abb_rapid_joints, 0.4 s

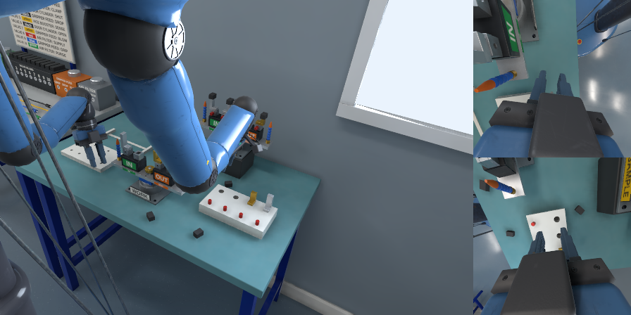R joints -7 23 79 12 -100 -81, 567 -110 168, -1 21 -98, 100 1 0, 34. L joints 25 3 92 15 -108 -129, 400 304 103, -10 -32 -94, -96 29 0, 25. Torso joints 837. Base. Camera -227 -509 779, 76 35 -55, 47 -88 10
T_ROB_R: MoveAbsJ [-6.9,22.5,78.8,12.3,-99.9,-81.4], vmax, fine, tool0;
T_ROB_R: g_MoveTo 33.9;
T_ROB_L: MoveAbsJ [25.2,3.4,91.8,15.3,-108.3,-129.1], vmax, fine, tool0;
T_ROB_L: g_MoveTo 25.5;
Set_torso [837.3];
Set_base [0.0,0.0,0.0];

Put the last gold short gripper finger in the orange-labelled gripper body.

T_ROB_R: MoveAbsJ [2.1,25.4,68.8,12.0,-94.8,-91.7], vmax, fine, tool0;
T_ROB_L: MoveAbsJ [25.1,3.4,91.8,15.3,-108.3,-129.0], vmax, fine, tool0;
Set_base [0.2,0.0,0.0];
